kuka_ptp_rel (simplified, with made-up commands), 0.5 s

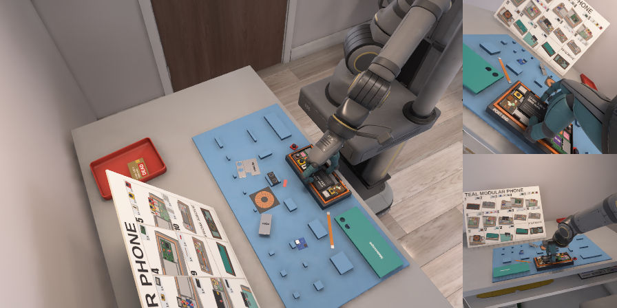R joints 33 -26 72 135 14 19 36, 356 237 848, 2 16 -99, 100 0 2, 23, tips 14 14 91, 14 63 92, 5 37 53. Torso joints 410. Base. Camera 684 509 1490, -23 -54 -81, -89 45 -4

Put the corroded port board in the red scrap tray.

PTP_REL {A1 -3.60, A2 -0.87, A3 -4.67, A4 -1.37, A5 0.21, A6 3.35, A7 -1.10}
GRIP(27.4)
SET_thumb({thumb_x -0.5, thumb_y -2.5, thumb_z 0.0})
SET_index({index_x -0.1, index_y 3.9, index_z 0.1})
SET_middle({middle_x 0.0, middle_y -1.2, middle_z 6.5})
